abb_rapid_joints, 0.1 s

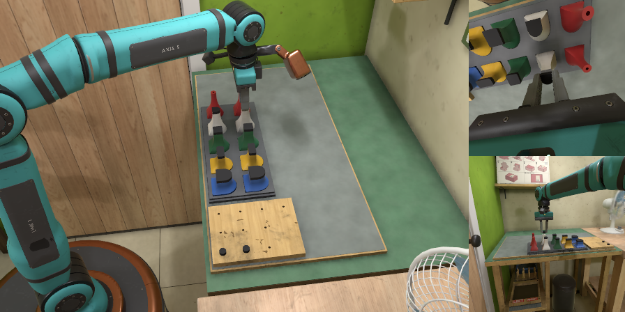R joints -28 0 96 0 83 26, 594 281 112, 0 0 -100, -4 100 0, 20. Base. Camera 520 -623 823, 3 70 -71, 100 -8 -4
MoveAbsJ [-27.7,0.3,96.0,0.1,83.3,25.5], vmax, fine, tool0;
g_MoveTo 19.7;
Set_base [0.0,0.0,0.0];

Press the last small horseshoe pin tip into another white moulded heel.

MoveAbsJ [-27.7,0.4,96.6,0.1,82.7,25.5], vmax, fine, tool0;
g_MoveTo 0.0;
Set_base [0.1,0.0,0.0];
